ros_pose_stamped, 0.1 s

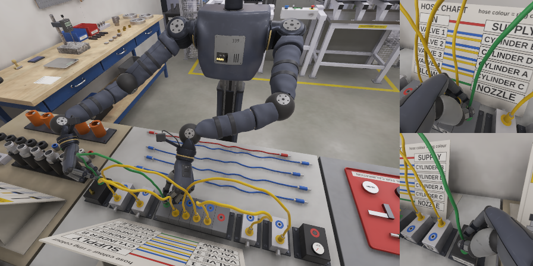R 661 -395 97, -2 66 -75, 100 4 1, 0, tips 15 36 125, 16 53 126, 6 43 73, -10 41 66, -21 39 59. L 685 -110 96, 37 -51 -78, -81 -58 -1, 0, tips 15 -36 125, 16 -54 126, 7 -44 74, -10 -40 66, -21 -39 59. Base. Camera 940 94 674, -69 -20 -70, -24 97 -4
right_pose: {position: {x: 0.6615, y: -0.3947, z: 0.0970}, orientation: {x: -0.648, y: -0.676, z: -0.247, w: 0.250}}
right_gripper: {position: 0.0000}
right_thumb: {thumb_x: 0.0151, thumb_y: 0.0358, thumb_z: 0.1255}
right_index: {index_x: 0.0163, index_y: 0.0533, index_z: 0.1261}
right_middle: {middle_x: 0.0057, middle_y: 0.0432, middle_z: 0.0734}
right_ring: {ring_x: -0.0103, ring_y: 0.0405, ring_z: 0.0657}
right_little: {little_x: -0.0214, little_y: 0.0387, little_z: 0.0594}
left_pose: {position: {x: 0.6849, y: -0.1102, z: 0.0965}, orientation: {x: 0.838, y: -0.431, z: 0.299, w: 0.149}}
left_gripper: {position: 0.0000}
left_thumb: {thumb_x: 0.0152, thumb_y: -0.0361, thumb_z: 0.1247}
left_index: {index_x: 0.0164, index_y: -0.0542, index_z: 0.1263}
left_middle: {middle_x: 0.0065, middle_y: -0.0437, middle_z: 0.0742}
left_ring: {ring_x: -0.0097, ring_y: -0.0402, ring_z: 0.0658}
left_little: {little_x: -0.0211, little_y: -0.0390, little_z: 0.0592}
base: {forward: 0.0000, left: 0.0000, turn_left: 0.000}

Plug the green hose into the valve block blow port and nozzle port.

right_pose: {position: {x: 0.6623, y: -0.3966, z: 0.0887}, orientation: {x: -0.645, y: -0.678, z: -0.254, w: 0.243}}
right_thumb: {thumb_x: 0.0167, thumb_y: 0.0570, thumb_z: 0.1180}
right_index: {index_x: 0.0199, index_y: 0.0340, index_z: 0.1187}
right_middle: {middle_x: 0.0067, middle_y: 0.0431, middle_z: 0.0710}
right_ring: {ring_x: -0.0103, ring_y: 0.0405, ring_z: 0.0628}
right_little: {little_x: -0.0204, little_y: 0.0388, little_z: 0.0565}
left_pose: {position: {x: 0.6842, y: -0.1088, z: 0.0886}, orientation: {x: 0.837, y: -0.435, z: 0.302, w: 0.138}}
left_gripper: {position: 0.0001}
left_thumb: {thumb_x: 0.0161, thumb_y: -0.0469, thumb_z: 0.1213}
left_index: {index_x: 0.0184, index_y: -0.0406, index_z: 0.1213}
left_middle: {middle_x: 0.0065, middle_y: -0.0437, middle_z: 0.0713}
left_ring: {ring_x: -0.0097, ring_y: -0.0402, ring_z: 0.0633}
left_little: {little_x: -0.0211, little_y: -0.0390, little_z: 0.0573}
base: {forward: 0.0001, left: 0.0000, turn_left: 0.000}
